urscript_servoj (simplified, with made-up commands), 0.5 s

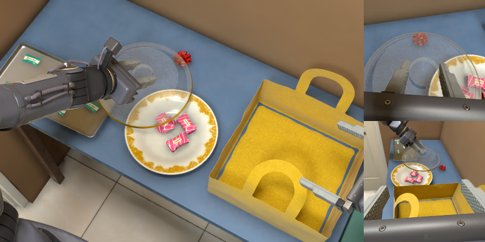R joints 28 25 13 72 42 93 66, 503 -232 289, 7 93 -37, 99 -1 17, 110. L joints -51 26 -59 123 -60 -17 -131, 525 194 112, 75 -15 -64, -20 -98 -1, 44. Torso joints 359. Camera 98 -222 1124, 34 25 -91, 58 -81 0
right: servoj([0.4972, 0.4360, 0.2340, 1.2502, 0.7326, 1.6302, 1.1532])
right: rq_move(0)
left: servoj([-0.8814, 0.4502, -1.0374, 2.1508, -1.0555, -0.2891, -2.2788])
left: rq_move(154)
set_torso([0.359])

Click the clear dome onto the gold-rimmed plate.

left: servoj([-1.1721, 0.5215, -1.0773, 2.2650, -0.8555, -0.3237, -2.3742])
left: rq_move(160)
